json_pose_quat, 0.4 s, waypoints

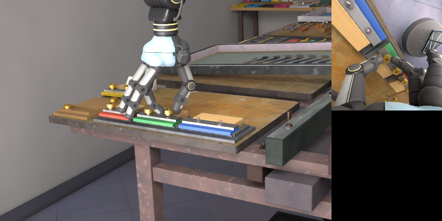R 590 -2 58, -3 0 -100, -99 -13 3, 19, tips 0 -22 176, 30 108 169, 0 20 178, -30 108 170. Base. Camera 295 -1281 431, 21 94 -28, 97 -24 -6
{"arm": {"position": [0.590, -0.002, 0.058], "rotation": [0.009, 0.751, -0.661, -0.011], "gripper": 0.019, "thumb": [0.000, -0.022, 0.176], "index": [0.030, 0.108, 0.169], "middle": [0.000, 0.020, 0.178], "ring": [-0.030, 0.108, 0.170]}, "base": [0.000, 0.000, 0.000]}

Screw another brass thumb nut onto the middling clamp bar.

{"arm": {"position": [0.591, -0.002, 0.059], "rotation": [0.005, 0.501, -0.866, -0.013], "gripper": 0.005, "thumb": [0.000, -0.019, 0.175], "middle": [0.000, 0.016, 0.176]}}
